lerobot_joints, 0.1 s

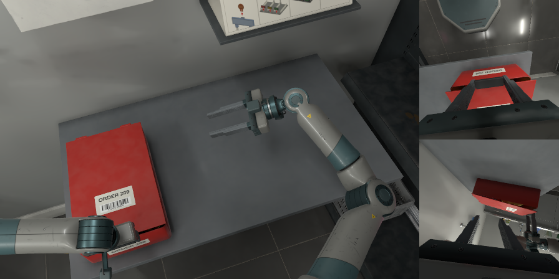R joints 66 58 -47 88 -48 66 117, 675 -262 253, 23 92 -32, -97 20 -13, 56. L joints 105 30 -89 137 -88 91 -73, 444 93 142, 24 0 -97, 0 100 0, 80. Torso joints 550. Base. Camera 64 -109 1126, 54 -12 -83, -30 -95 -6
{"right_j1.pos": 66.0, "right_j2.pos": 57.6, "right_j3.pos": -46.9, "right_j4.pos": 87.5, "right_j5.pos": -48.1, "right_j6.pos": 66.0, "right_j7.pos": 116.5, "right_grip.pos": 44, "left_j1.pos": 104.8, "left_j2.pos": 30.1, "left_j3.pos": -88.6, "left_j4.pos": 136.8, "left_j5.pos": -88.2, "left_j6.pos": 90.7, "left_j7.pos": -73.3, "left_grip.pos": 62, "t1.pos": 550.3, "forward.pos": 0.0, "left.pos": 0.0, "turn_left.pos": 0.0}

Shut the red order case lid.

{"right_j1.pos": 65.9, "right_j2.pos": 57.6, "right_j3.pos": -46.9, "right_j4.pos": 87.5, "right_j5.pos": -48.1, "right_j6.pos": 66.0, "right_j7.pos": 116.4, "right_grip.pos": 44, "left_j1.pos": 103.9, "left_j2.pos": 30.7, "left_j3.pos": -89.0, "left_j4.pos": 136.5, "left_j5.pos": -88.4, "left_j6.pos": 89.9, "left_j7.pos": -74.5, "left_grip.pos": 58, "t1.pos": 551.0, "forward.pos": 0.0, "left.pos": 0.1, "turn_left.pos": 0.0}
